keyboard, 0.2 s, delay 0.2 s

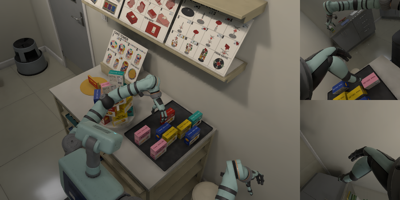R 481 1066 554, 38 84 -40, 73 -1 68, 60, tips 13 3 105, 17 75 106, 3 76 106. L 52 1066 974, -15 98 -15, -70 0 71, 61, tips 12 -3 104, 18 -76 105, 3 -76 105. Base. Camera 1417, 1 69 72, 100 -1 0

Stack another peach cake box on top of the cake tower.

L> d3 f40 s1
